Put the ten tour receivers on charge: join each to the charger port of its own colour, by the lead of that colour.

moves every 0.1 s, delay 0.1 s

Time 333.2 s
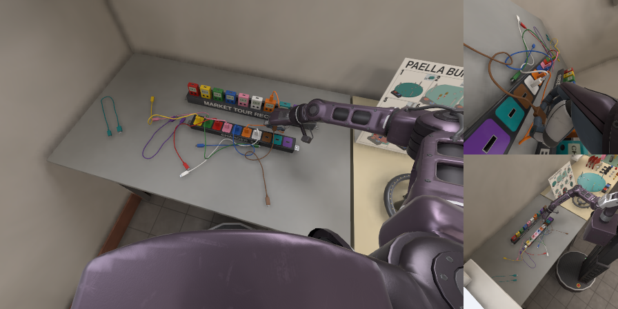C563 R539647354502597526404495527006t515525590i515551592m505537553r492536547l482535543e591568293 E500563

hold
R499504499
R499508498t501509496i502491495r500501500l500501500
R499508498t500508497i501492496
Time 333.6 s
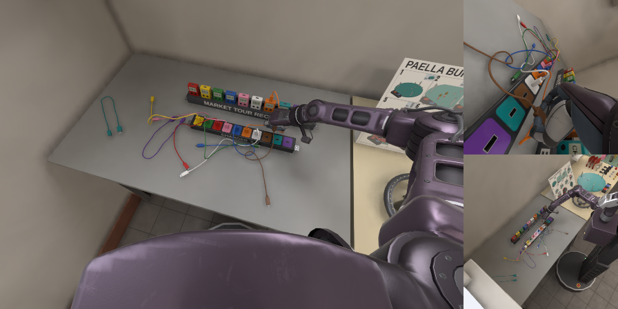C563 R539648354502596526404495527006t515525590i515551592m505537553r492536547l482535543e591569293 E500563

R499506499t501507497i501493497
R499505500t500506498i500494498
R500506501t500505498
R500505501
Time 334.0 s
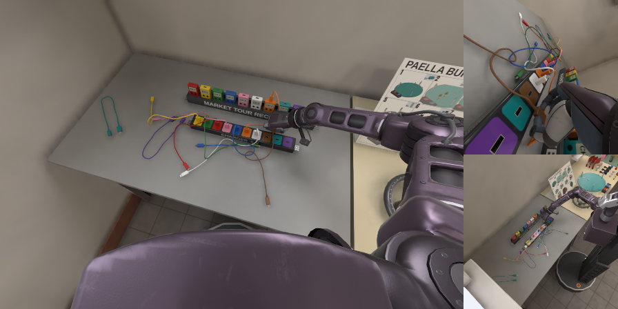C563 R539650354502597526404495527006t515525591i515551592m505537553r492536547l482536543e590571293 E500563

R499505500m500500501l500499501
R498505499i501495497r500499501
R498504498i501495498
R499503497m500500501l501500501
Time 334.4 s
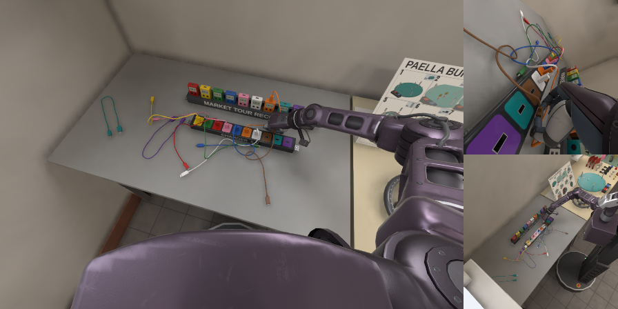C563 R539652355502596526404495527006t514525590i515551592m505537554r492536548l481535544e589573292 E500563

R499502497r500500501
Rt501504499m500500501
hold
hold
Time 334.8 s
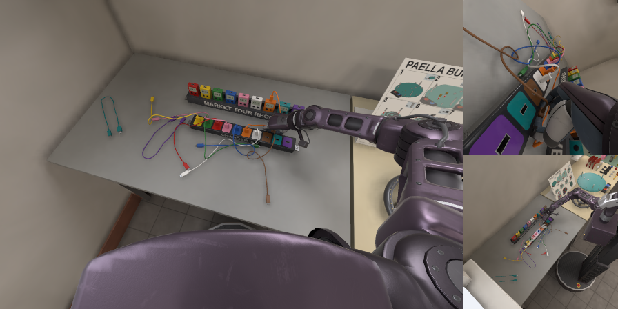C563 R539653354502596526404495527006t514525590i515551592m505537555r492535549l482535544e589574292 E500563

R499489499499500500500t501507497i501493496e503490502
R499478499497500501500t502509496i502491495e505482503
R497471493489500503500t501508497m500500499r500500499l500500499
R494476483481499506500t501509497
